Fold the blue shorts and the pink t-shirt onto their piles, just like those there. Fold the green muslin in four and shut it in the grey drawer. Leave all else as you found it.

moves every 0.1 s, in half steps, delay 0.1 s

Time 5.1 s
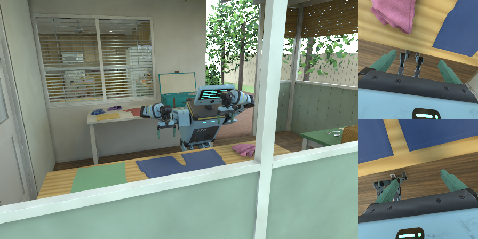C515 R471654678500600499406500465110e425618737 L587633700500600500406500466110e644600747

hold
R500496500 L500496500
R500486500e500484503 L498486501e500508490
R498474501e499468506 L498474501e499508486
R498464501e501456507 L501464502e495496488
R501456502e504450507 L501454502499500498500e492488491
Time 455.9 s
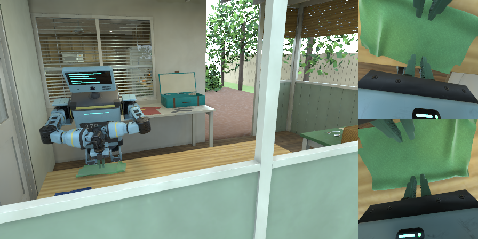C515 R364678602496599516597500526012e288617598 L356679625504599489403501476015e429618637

R437502487504500502500 L431502479498500501500
R440502487504500502496 L431502479498500501500e432500481
R444502489 L437502480497498500500
R448502491501500502500 L441502481497498500497
R454502491 L448502483
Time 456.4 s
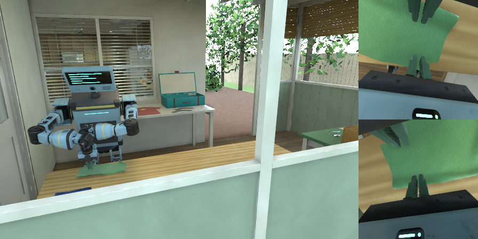C515 R347679598495598518597500526006e273617597 L337679619504599487403501475003e411619632

R460502492503500500494 L455500486498500501495
R467502494 L463500489
R475500495501500502500 L472500492
R487500497 L485500494
R497500500 L496500498
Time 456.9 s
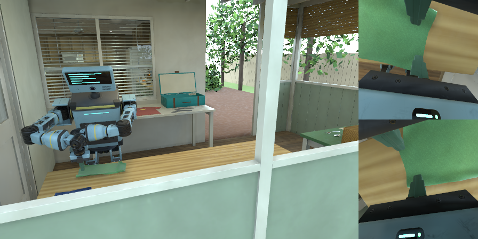C515 R338679597495598520597500526000e265617598 L326680616503599487403500475000e402619632

hold
L501500502500498500500
L500500500
hold
R500500500 L500502500
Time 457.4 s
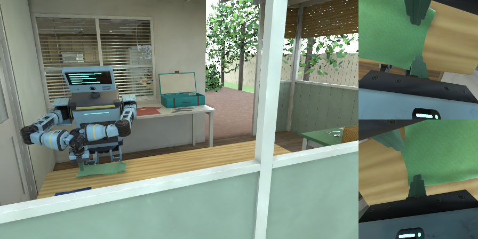C515 R338679597494598520597500526000e265617598 L326680616504599487404500474000e402619632

R498506501 L497508500
R495514504 L493514498
R494520505e496502501 L489518496
R494522505 L487522497
R495520504 L489522499e487504500
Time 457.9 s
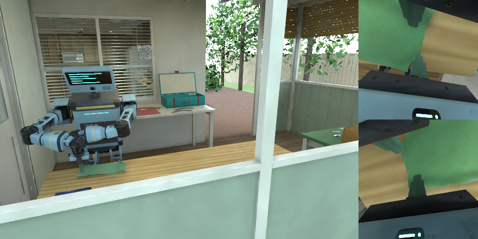C515 R337683598494598520597500526000e265618598 L324684616503599487403500474000e399622632

R495520504 L493520498
R497516503 L496516498
R498512501 L497512500
R498510501 L499510498
R498508501 L500508500
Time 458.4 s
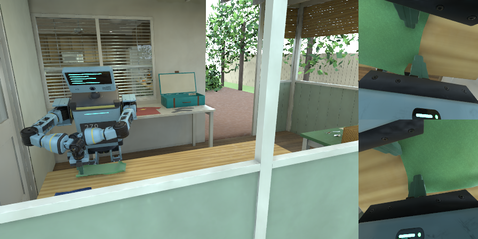C515 R336687598494598520597500526000e264621599 L323688615504599487403500474000e397623632

hold
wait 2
R499502496
R499502493
R501502492
R501502489
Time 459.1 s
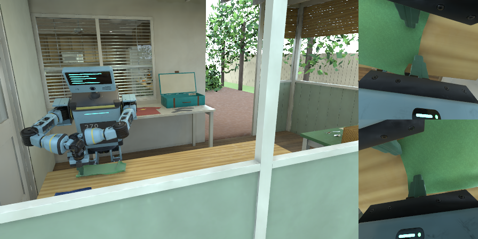C515 R336687598494598520597500526000e264621599 L323688615503599486403500474000e398623632

R503502487
R503502487
R501502486
R503502487
R502502490
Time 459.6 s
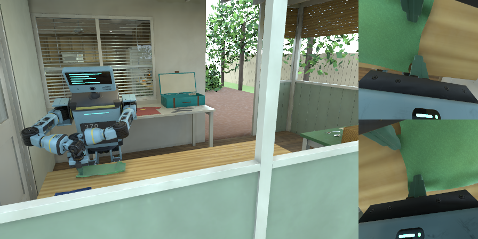C515 R336687595494598520597500526000e265621598 L323688615503599486403500474000e398623632

R501502492
hold
hold
hold
R502502496
R502502493
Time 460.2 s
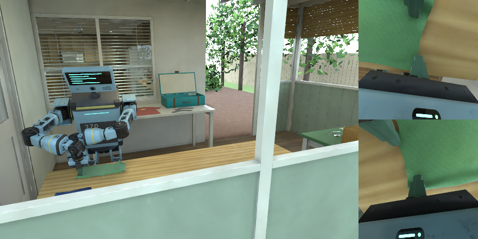C515 R336687593494598520597500526000e266621598 L323688615503599486403500474000e398623632

R502502490
R503502487
R503502487
R502502490
R502502490
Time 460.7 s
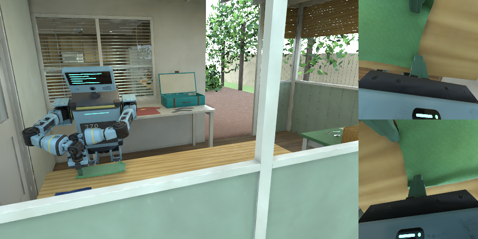C515 R337687591494598520597500526000e267621598 L323688615503599486403500474000e398623632

R502502490
hold
hold
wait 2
R502498499 L500498500
R500492497499500498500 L500492500
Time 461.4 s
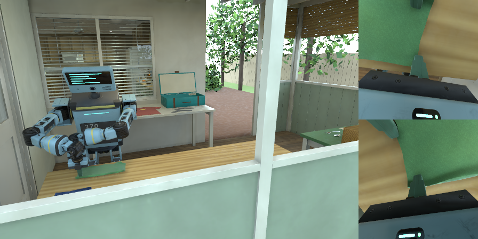C515 R337687590494598520597500526000e267621598 L323688615504599487403500474000e398623632

R500486500 L497486500
R498484501497500500512 L498484501500500500512
R497486500496500498500 L501484502
R493486498496500498523 L504486499500500500518
R490486498494500499500 L506488501503500500500
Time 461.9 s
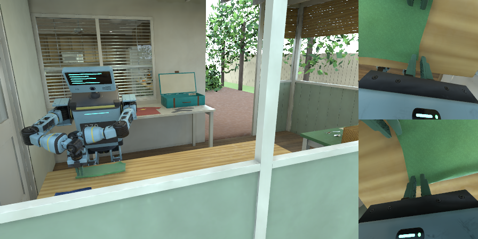C515 R336683589496598517597500526024e265619598 L323684615503599486403500474024e398621632

R489486496494500499512 L507490502503500500512
R489488496 L507490502
R492492496497500500500 L507494502
L503498500
R497500500
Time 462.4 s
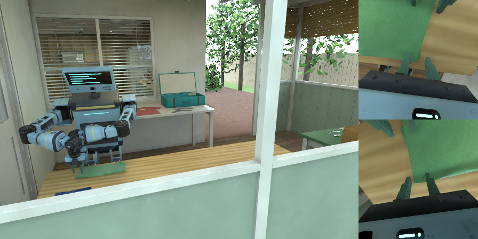C515 R334680589496599513597500526036e262617598 L325682616503599488403500474036e400620632

hold
L500500500
R500502500
R498510501499498498500e496498501 L505510496503498500500
R496522501499496496500e493502504 L508520494507498499500
R496526501 L506524492506498498500
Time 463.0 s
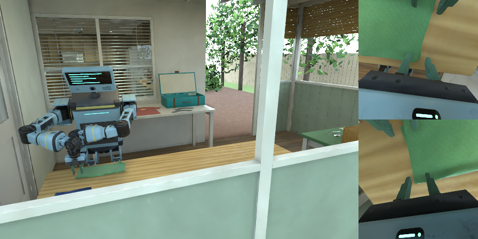C515 R334682589497599513596500527036e261617599 L325683615503599489404500473036e400621632

R496526501499498496500 L505524493504498499500
R497520500 L503520497
R500514500 L502514499500498500500
R501510502 L500508500
R500508500 L500506500
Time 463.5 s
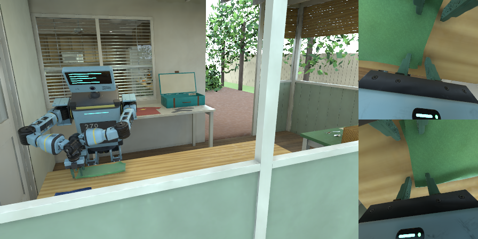C515 R333687589499599512596497528036e260619599 L326688614504600492404502471036e400624633

hold
hold
R500506500501500502497 L500506500500500500497
R503506500501500502493 L503506500
R503506500 L503506500500500500496
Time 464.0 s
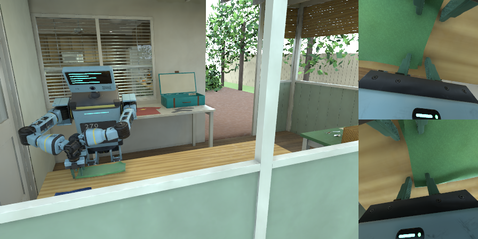C515 R333687589499599513596497528030e260620599 L326688614505600492404503471033e399624633

R501506502500500500497 L503506500500500500494
R501506502 L503506500
R501506502500500500497 L503506500500500500496
R504506502 L506506501
R503506500501500502497 L506506501500500500495
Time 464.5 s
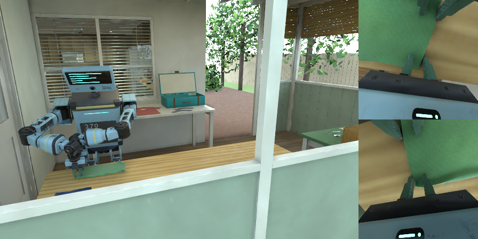C515 R334687589500599512596496528023e260620599 L327688614505600492404503472025e400624633

R503506500 L506506501
R503506500500500500496 L506506501500500500496
R504506502 L506506501502500499500
R503506500500500500496 L506506501502500499496
R503506500 L506506501
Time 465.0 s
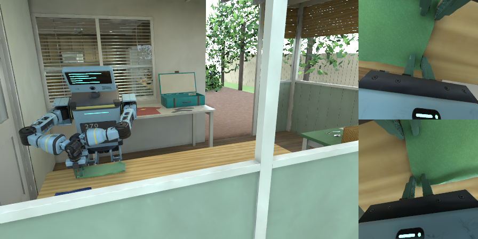C515 R335687589500599512596496529015e261620599 L328688615506600493404503472016e401624633

R503506500502500499493 L507506502500500497492
R504506502502500499493 L507506502500500497492
R504506502502500499495 L505508503502500496495
R504506502502500499495 L505506503503500497495
R503506500500500500495
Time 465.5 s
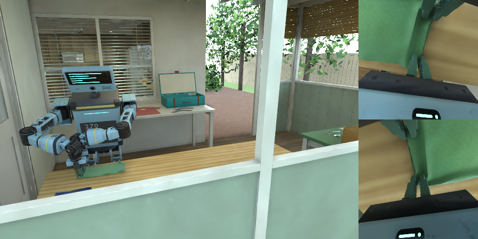C515 R336687590501599513596495529010e261620599 L329688615508599493404506471003e401623633

hold
hold
hold
R507494502500502500500 L507496505500502500500
R513482503 L512482505
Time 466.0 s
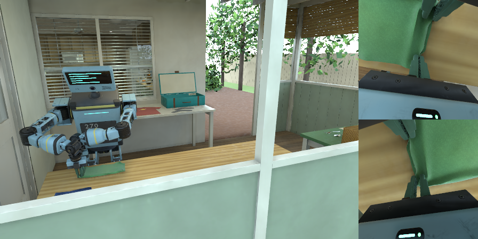C515 R336687590501599513596495528008e262620599 L330687615508599493404506472003e402623633

R518470503498504501500 L517470504500502503500e525480495
R521466506 L518464506501502504500e527476496
R518468506498502501500 L517466504501502502500
R513474503 L513472503500502500500
R507486502501502502500 L507486502
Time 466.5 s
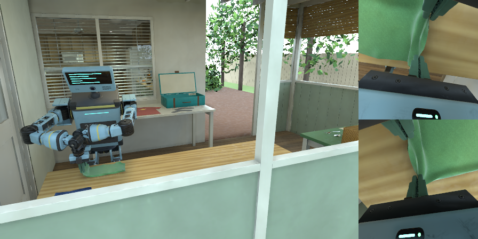C515 R341679591500599512596496526003e265617598 L334679616506600492404504474003e408618632

hold
R500500500500500500500
hold
R503498500 L501498502
R511490504 L511490504
R521480506 L522480508500500503500
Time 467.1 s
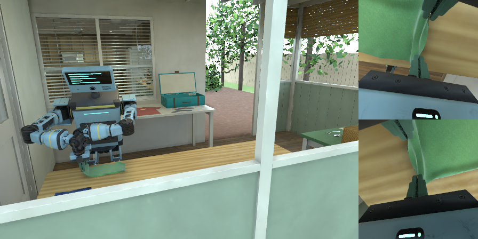C515 R342677592500599513597497526003e267616597 L335678616506600492404504474003e409617632

R530470509498500501500 L532470510
R537466511 L537464511
R540466511500500503500e542476494 L540466511
R537468511 L539470512501500502500
R534472511 L534472511
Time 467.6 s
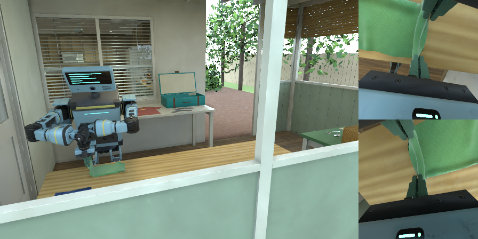C515 R351669595499599512597498526003e276611596 L344669619504600492403502474003e420613633

R533476509498500501500 L532474510
R532476507 L532476510500500500500
R530478509 L532478510
R532480510501500502500 L532480510500500503500
R530482509 L532482510e536484512
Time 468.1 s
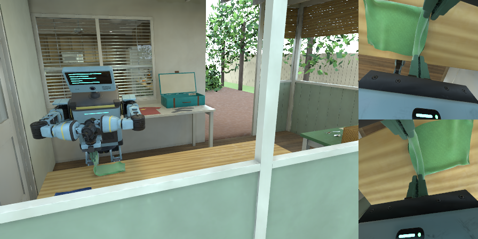C515 R360662597498599512597499526003e286608596 L353662622503600492403501474003e430610636

R530486509498500501500 L532488510
R530492509 L530492509
R532500510498500501500 L532498510501500502500
R533508509 L534508511
R534516511500500503500 L534516511500500503500
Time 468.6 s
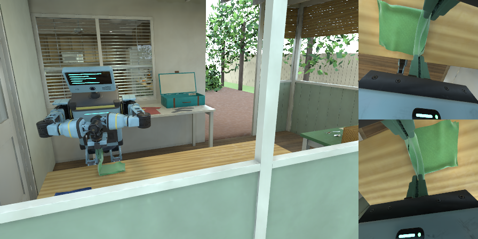C515 R369660600496599512597501526003e295608597 L362660625502600492403499474003e439609641

R534520511500500503500e542500510 L534520511
R534524511498500504500 L534524511500500503500
R533524509 L533526512498500504500
R530526509498500504500 L532526510498500504500
R529526507 L530524509500500503500
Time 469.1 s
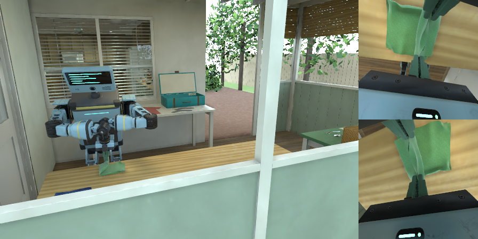C515 R378666603493599511597504526003e306610601 L372666628499600490403496474003e450613648

R528524508500500503500 L529524510500500503500
R528524508498500504500 L527524511498500504500
R528524508 L528524508499500506500
R528526508497500503500 L526526507
R524524507498500504500 L524526507500500503500
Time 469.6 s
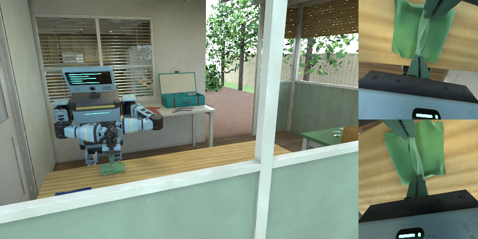C515 R386673605489599510596508526003e316613606 L380673630495599490404492474003e458617657

R521522506 L522522508498500504500
R517518504498500501500 L518518506
R514514504498500501500 L514514504e513498515
hold
R503502500 L501502502
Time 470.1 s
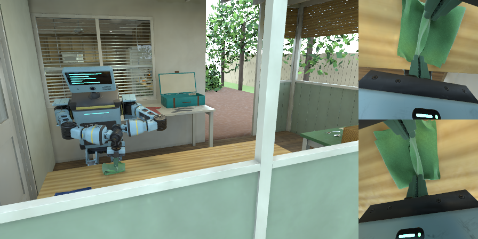C515 R391678607487599509596510526003e322615610 L385678631493599489404490474003e462618662

hold
hold
hold
R504506502 L504504502
R510512502 L510512502
R515516506 L515518506
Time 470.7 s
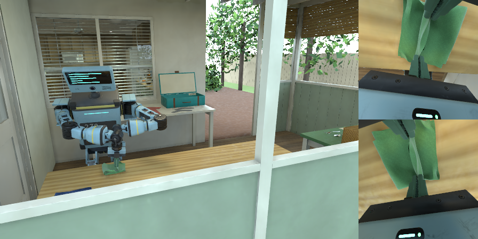C515 R391679607487599509596510526003e323616611 L385679632493599489404490474003e463619663

R518518506 L516520507
R519520508500500497500 L516520507
R518520506 L517518504
R515516503 L515516506
R513512503 L511514504
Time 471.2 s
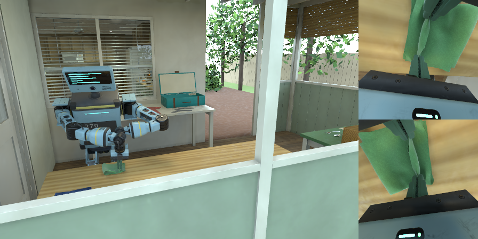C515 R396684608488599510596509525003e328618615 L390684633493599489404490474003e466621668

R507506502
hold
L500500500
hold
hold
R503500500500500497505 L503502500502500499506
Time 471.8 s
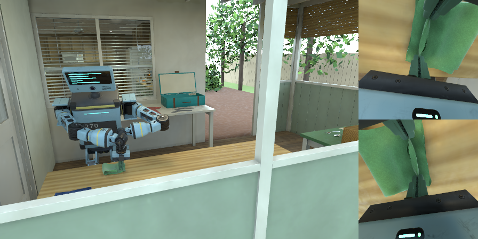C515 R397685609488599510596509525003e329619616 L391686634493599489404490474003e466621669

R507500502502500493512 L506502501502500496512
R510502502502500490500 L507500502502500490500
R510500502502500490507 L510498502503500487508
R510500502502500490500 L511500504504500489500
R511500504502500490507 L511502504502500490507
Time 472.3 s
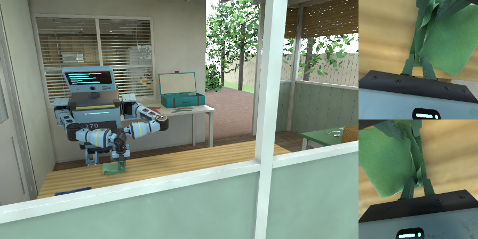C515 R400685609496599511597501526023e326620614 L393686634501600491403498474023e465621666

R511500504502500490500 L513500503501500492500
R513500503502500490500 L513500503502500493500
R513500503502500493500 L513500503502500496500
R514500504502500493500 L513500503
R517500504502500493500 L514500504
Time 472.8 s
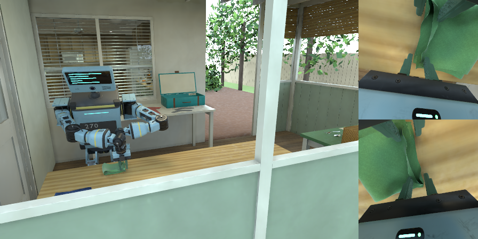C515 R403685610504599514596493526030e325621614 L396686635506600493403504474030e465620667

R517500504501500494500 L517500504500500497500
R517500504502500496500 L517500504
R517500504502500496500e509496505 L517500504
R517500504501500494500e508496504 L517502504e511490514
R515500506501500494500e505500503 L517500504
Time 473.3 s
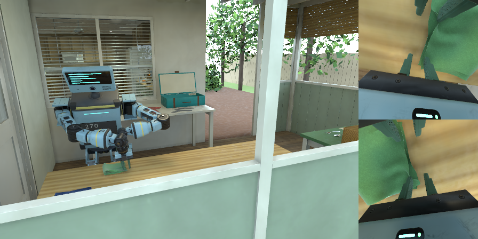C515 R408685612508599515596488525030e327621615 L401686636507599493404505474030e468619670

R513500503501500494500 L513500503
R507498502502500496500 L508500504
R506490501503500495500 L507492502502500499500
R504484502502500493500 L506486501
R503474500501500492500 L503478500500500497500
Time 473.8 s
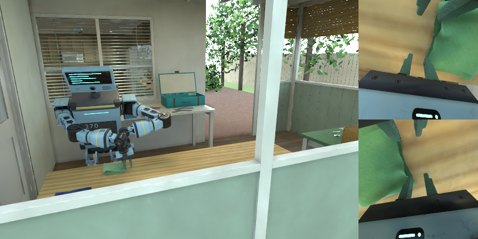C515 R410683612514598516595482525030e327621614 L404684637507599493404505474030e470617672

R503468500502500493500 L503470500
R503470500502500496500 L501470502
R503476500502500496500 L501478502
R500486500
L500496500
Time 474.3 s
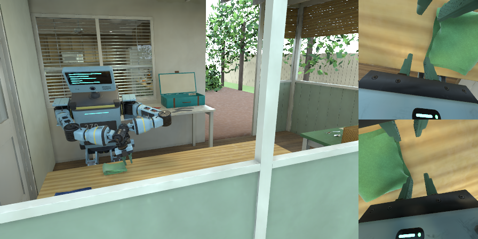C515 R410676612518597518594478525030e324619612 L404678637508599493404506474030e470614672

L500500500
hold
B499500500
B491499502
B476498507
B461497511
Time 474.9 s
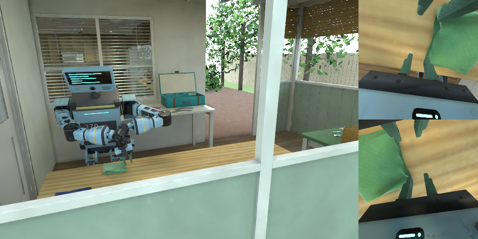C515 R410677614518597518594478525030e323619616 L404679639508599494404506474030e469614677

L498496510499500498500 B451496513
B449496514
B453496513
B463497510
B478498506
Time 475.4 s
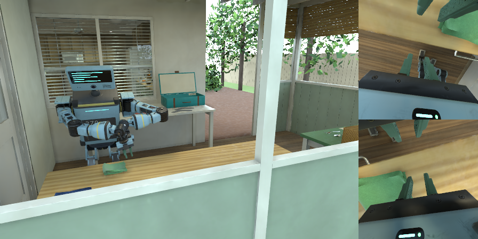C515 R405676643517597519593478530030e319619639 L397678668509599493405507469030e461614707

hold
L502502493
hold
hold
hold
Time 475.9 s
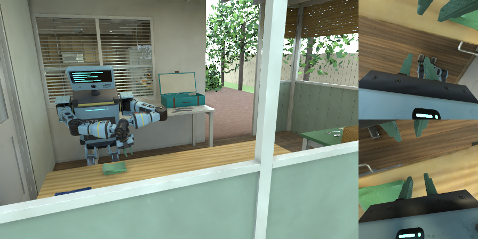C515 R405676646517597519593478530030e318619641 L397678670509599494405507468030e460614709

hold
hold
R502500499
hold
hold
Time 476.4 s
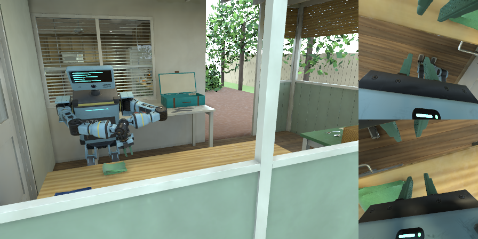C515 R405676646517597519593478531030e319619641 L397678671509599494405507468030e460614709

R493500498498504501500
R485498494500510503500
R478496492498514504500
R476494493497514505503
R474494493498516507500
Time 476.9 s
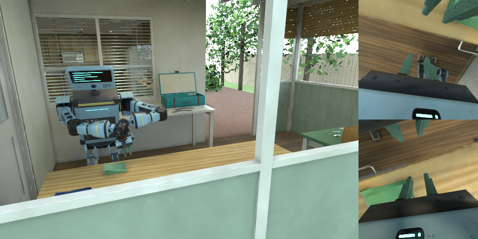C515 R401675645516597516595480524030e315618638 L397678671509599494405507468030e460614709

R471494493498518507500
R467494488498520507500
R466494489498520507500
R466494489496522508500
R464494491495524507500
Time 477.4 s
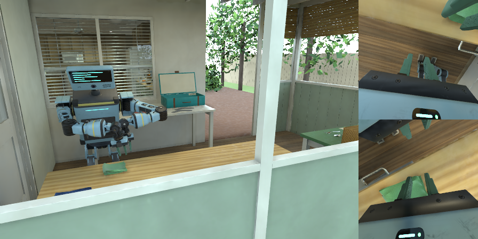C515 R392674643513599511599487506033e308617634 L397678671509599494405507468030e460614709

R464494491495524507500e473486483
R463494489498524507500
R463494489498524507500
R464496491497524505503
R465496492495526504500
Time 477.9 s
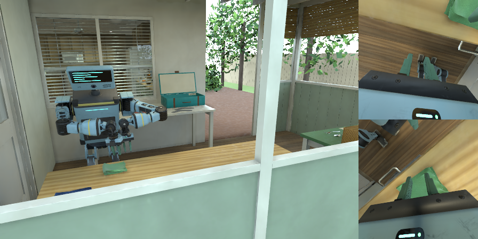C515 R382672640509599505598492483033e300614629 L397678671509599494405507468030e460614709

R467496494497526503500
R469498494498524501500
R469500494497524500500
R467502498494526499500
R466504502494530499500
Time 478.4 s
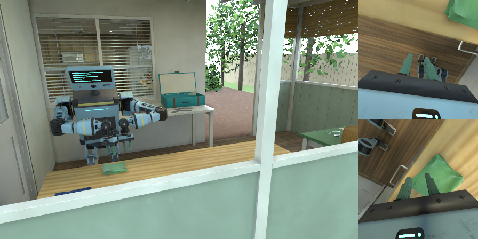C515 R373671638509600499591492460036e292614626 L397678671509599494405507468030e460614709

R465504505495532497500e470498491
R464506506493534495500e467496491
R462506508493534495500
R462508510493536495500
R460510512493536495500
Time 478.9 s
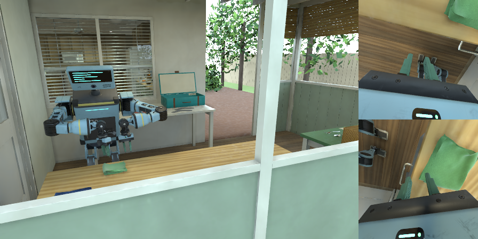C515 R363673640511599490574485434036e283615624 L397678671509599494405507468030e460614709

R462512513492536496500
R465512514492534496500
R465512514492532494500
R466512512492530494500
R468514511491526495500
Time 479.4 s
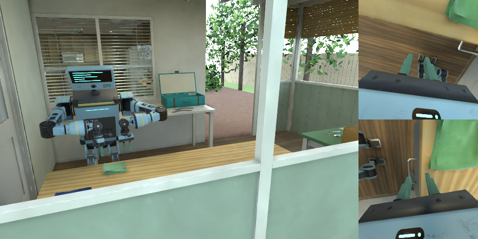C515 R353676644511597479548476415036e277619624 L397678671509599494405507468030e460614709

R473516512491522495500
R478514511492518496500
R482514510492512496500
R487516506492506496500
R490518503492504496500
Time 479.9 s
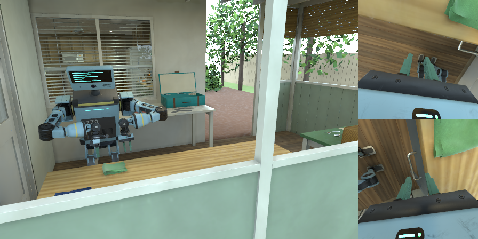C515 R347680647511594468531467411036e275623624 L397678671509599494405507468030e460614709

R493522504492502496500
R494526505490500498500e503510503
R495530504489498496500e505512503
R496534501486498496500e505518506
R496536501486500496500
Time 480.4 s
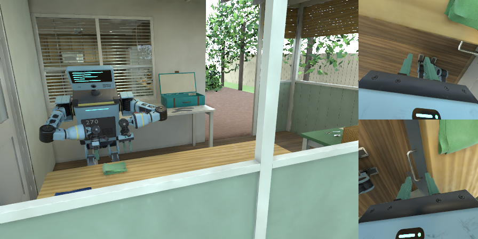C515 R345688647514590459529457415036e275627626 L397678671509599494405507468030e460614709

R498536501488500495500
R497538503488500495500
R496536501486500496500
R497534500486500496500
R498532501489500496500
